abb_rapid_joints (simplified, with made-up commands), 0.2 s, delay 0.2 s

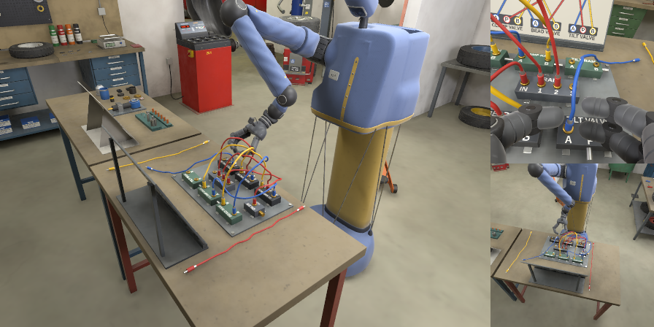R joints 115 8 -134 128 -76 -51 -55, 751 -67 111, 82 -6 -57, -3 -100 7, 18, tips 0 -21 159, 15 20 160, -15 19 160. Torso joints 697. Base. Camera 1512 997 830, -52 -68 -51, -80 60 1
MoveAbsJ [114.8,7.8,-134.5,128.3,-75.6,-51.2,-55.3], v10, fine, tool0;
g_MoveTo 17.5;
Set_thumb [0.0,-20.7,158.6];
Set_index [15.2,19.7,160.3];
Set_middle [-15.2,19.0,160.0];
Set_torso [697.0];
Set_base [0.0,0.0,0.0];

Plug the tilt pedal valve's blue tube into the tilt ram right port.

MoveAbsJ [116.8,7.4,-133.9,129.1,-75.3,-49.0,-55.1], v40, fine, tool0;
g_MoveTo 15.7;
Set_thumb [0.0,-19.7,158.6];
Set_index [15.2,18.4,160.0];
Set_middle [-15.2,18.8,160.1];
Set_base [0.0,-0.1,0.0];
